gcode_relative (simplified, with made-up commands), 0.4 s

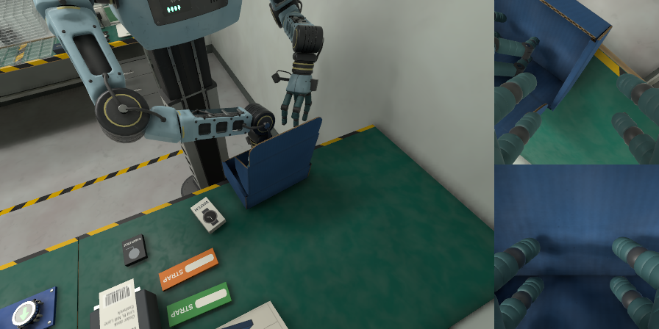R 397 20 35, 23 -2 -97, 8 100 -1, 56, tips 19 -36 131, 19 36 131, -19 37 131, -19 -37 131. L 326 181 152, 29 -31 -91, -36 84 -40, 61, tips 19 39 131, 19 -39 131, -19 -38 131, -19 39 131. Base. Camera 724 -239 659, -53 31 -79, 56 83 -5

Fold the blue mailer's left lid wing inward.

T1 G91 G1 X39.5 Y-9.6 Z-0.9 A0.1 B-0.5 C-4.5 S58.7
T1 M100 (thumb) 0.0 -1.4 0.0
T2 G91 G1 X-9.6 Y20.3 Z9.6 A1.3 B7.7 C5.7 S61.5
